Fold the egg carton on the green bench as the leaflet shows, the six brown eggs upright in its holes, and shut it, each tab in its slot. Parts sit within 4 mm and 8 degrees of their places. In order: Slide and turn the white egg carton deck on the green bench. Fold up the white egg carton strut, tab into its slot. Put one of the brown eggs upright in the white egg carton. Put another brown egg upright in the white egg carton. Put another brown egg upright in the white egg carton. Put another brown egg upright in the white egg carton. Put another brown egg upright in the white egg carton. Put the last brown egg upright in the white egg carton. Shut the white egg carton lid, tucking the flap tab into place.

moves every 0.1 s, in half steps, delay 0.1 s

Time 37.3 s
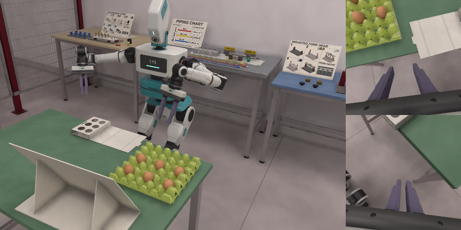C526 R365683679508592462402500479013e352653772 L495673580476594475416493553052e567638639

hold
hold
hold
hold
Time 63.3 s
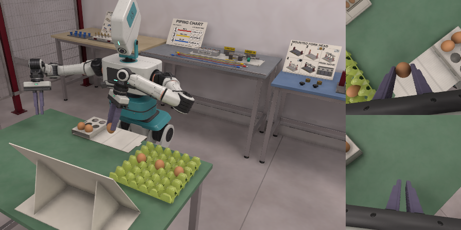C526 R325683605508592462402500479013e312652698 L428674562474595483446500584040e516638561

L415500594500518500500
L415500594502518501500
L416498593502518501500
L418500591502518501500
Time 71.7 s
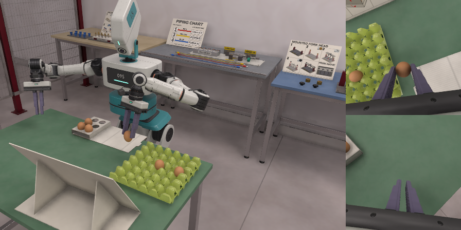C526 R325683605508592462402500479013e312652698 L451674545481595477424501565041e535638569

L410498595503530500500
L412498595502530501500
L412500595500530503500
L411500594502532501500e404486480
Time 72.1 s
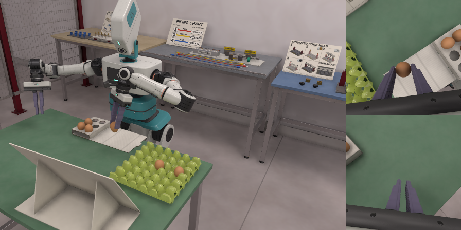C526 R325683605508592462402500479013e312652698 L432674566477596482441501581041e518637561

L411500594502532501500e398480488
L412500595502530501500e393488495
L416508593502528501500e392494503
L423518583500524503500
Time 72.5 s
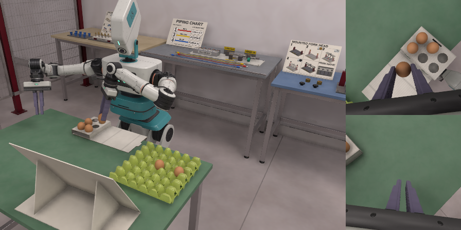C526 R325683605508592462402500479013e312652698 L412675587474596489461500592041e495633558

L442530560500514503500
L464538536
L484526516
hold
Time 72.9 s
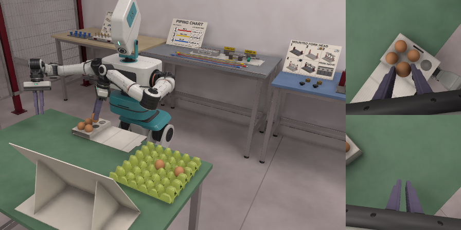C526 R325683605508592462402500479013e312652698 L401681599472596491469500595041e478635560

L500500500
hold
L500502500
L502518501498500499500
L502534501
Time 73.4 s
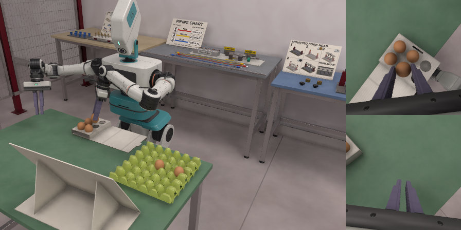C526 R325683605508592462402500479013e312652698 L401682599472596491469500595041e478635560

L500538500
L501536498
L500528500
L500520500500500500510
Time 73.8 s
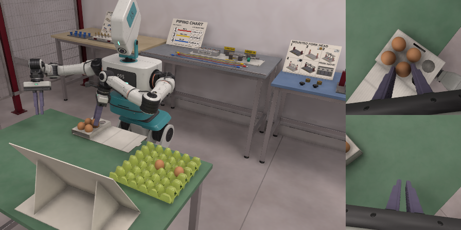C526 R325683605508592462402500479013e312652698 L401690599472596491469500595041e478640560

L500510500500500500508
hold
hold
hold
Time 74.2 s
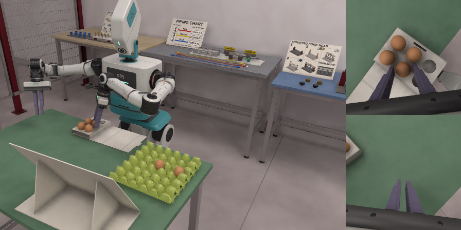C526 R325683605508592462402500479013e312652698 L401692599472596491469500595049e478641560

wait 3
L500478500
L501454498
L507430493500498500500
L519422484500496500500
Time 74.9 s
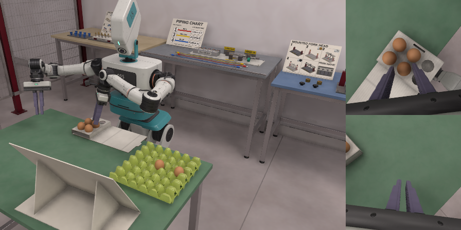C526 R325683605508592462402500479013e312652698 L401685598472596491469500595049e478638560

L549448456500488500500
L578480426501480498500
L592498413501476498500
L595504413500476497500
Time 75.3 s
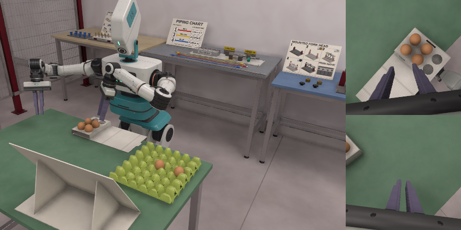C526 R325683605508592462402500479013e312652698 L414676587473596488459500591049e490634558

L593504412498476499500
L593504412500476500500
L595504413501478498500
L595504413500478497500
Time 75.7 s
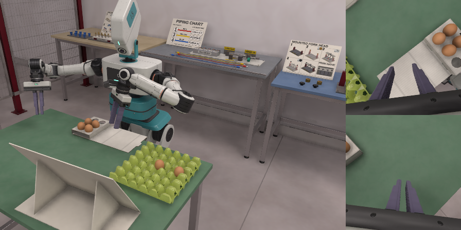C526 R325683605508592462402500479013e312652698 L435677567476596484443499582049e517638561

L593502412500476497500
L593502412500476497503
L595504413498476499500e569500545
L595502413498476499500e560496543
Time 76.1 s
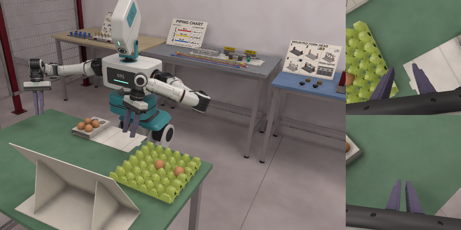C526 R325683605508592462402500479013e312652698 L455677548480596481430500571049e536640569

L593502412498476499500
L592504413498476499500
L593502414498476499500
L589502416498478499500
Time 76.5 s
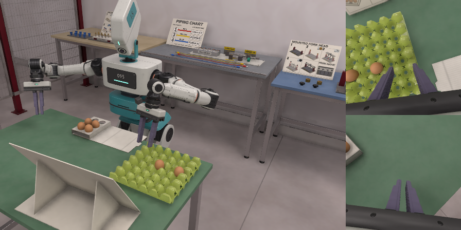C526 R325683605508592462402500479013e312653698 L476678529484596477418500557052e548640578

L575502430500480500500
L555502448498484499500
L530502472
L509500491
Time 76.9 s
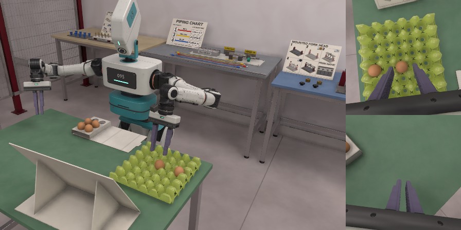C526 R325683605508592462402500479013e313652698 L491678515487596475411500546052e551640581

hold
hold
L498526499
L498554496
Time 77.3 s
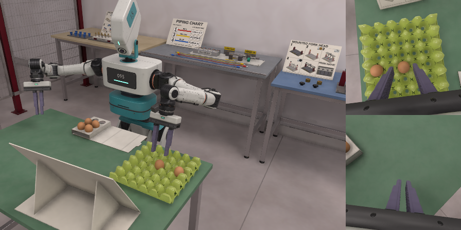C526 R325683605508592462402500479013e312653698 L491679515487596474411500546052e551640581

L500562497
L498556499502500501500
L500546500
L501534498
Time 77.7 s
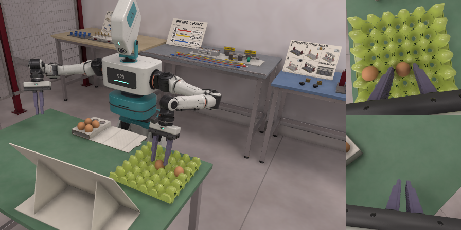C526 R325683605508592462402500479013e313653698 L491692514487596475411500546052e552642582

L500516500
L500504500
L500500500500500500497
L500500500500500500485
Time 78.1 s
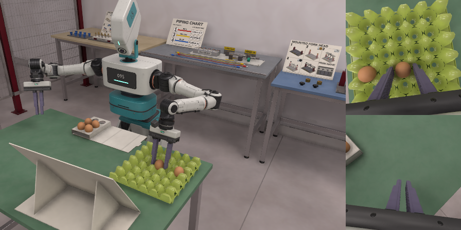C526 R325683605508592462402500479013e312652698 L491695514487596475411500546052e553643583

hold
hold
hold
hold
